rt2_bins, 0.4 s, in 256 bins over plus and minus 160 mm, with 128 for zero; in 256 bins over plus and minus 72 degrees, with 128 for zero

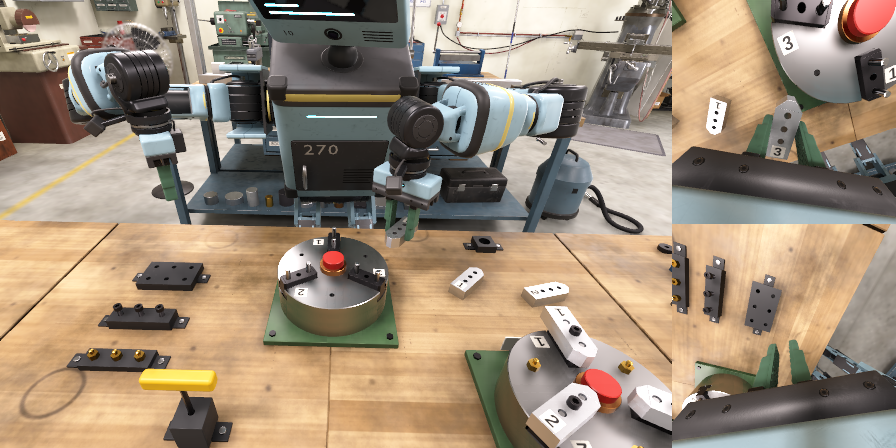R 411 -345 171, 0 0 -100, -89 -45 0, 16. L 469 96 114, -1 0 -100, -66 -75 0, 32. Base. Camera 1016 -58 480, -84 5 -54, 5 100 2

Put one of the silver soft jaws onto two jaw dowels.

0 128 128 128 128 128 128 219 172 97 142 128 128 52 254 128 128 128
